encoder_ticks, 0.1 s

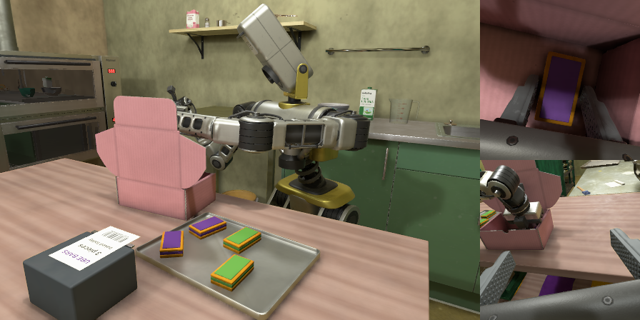R joints -8 38 66 124 -69 86 -33, 324 -385 1027, 78 61 -15, 62 -78 7, 110. L joints 93 -13 -89 60 -112 95 96, 518 -95 874, 37 17 -91, 43 -90 0, 49. Torso joints 289. Base. Camera 854 703 1201, -62 -74 -27, -77 64 1
1960,2482,2802,3456,1268,3028,1671,110,3101,1903,1036,2725,775,3125,3144,49,289,0,0,2048

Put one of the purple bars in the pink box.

1960,2482,2803,3456,1268,3028,1671,110,3109,1901,1041,2723,780,3132,3140,49,289,0,0,2048
